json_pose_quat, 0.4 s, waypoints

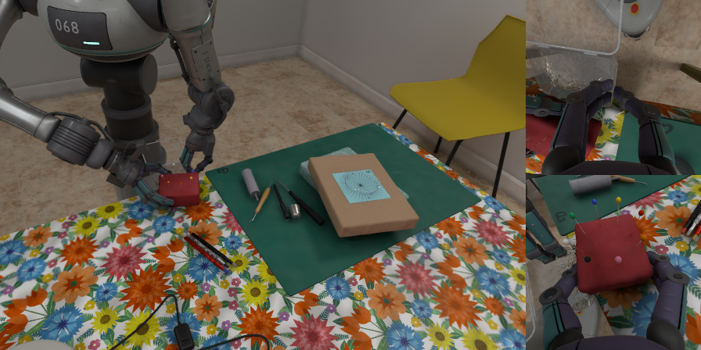R 273 205 16, -15 80 -58, 98 19 1, 59, tips 0 -35 96, 8 35 98, -8 35 96. L 192 227 0, 6 -20 -98, -63 75 -20, 0, tips 0 4 96, 8 -4 96, -8 -4 97. Camera 732 415 471, -76 -7 -64, -15 99 7
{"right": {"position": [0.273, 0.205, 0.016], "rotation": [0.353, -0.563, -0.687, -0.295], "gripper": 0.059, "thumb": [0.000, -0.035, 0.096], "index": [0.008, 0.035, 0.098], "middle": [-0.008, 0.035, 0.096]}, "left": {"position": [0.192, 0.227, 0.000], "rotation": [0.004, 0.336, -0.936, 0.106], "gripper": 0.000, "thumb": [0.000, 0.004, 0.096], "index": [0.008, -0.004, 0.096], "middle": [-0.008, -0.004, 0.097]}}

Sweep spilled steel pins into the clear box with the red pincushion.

{"right": {"gripper": 0.044, "thumb": [0.000, -0.030, 0.097], "middle": [-0.008, 0.027, 0.096]}, "left": {"position": [0.193, 0.227, 0.000], "thumb": [0.000, -0.009, 0.089], "index": [0.008, 0.009, 0.089], "middle": [-0.008, 0.009, 0.089]}}
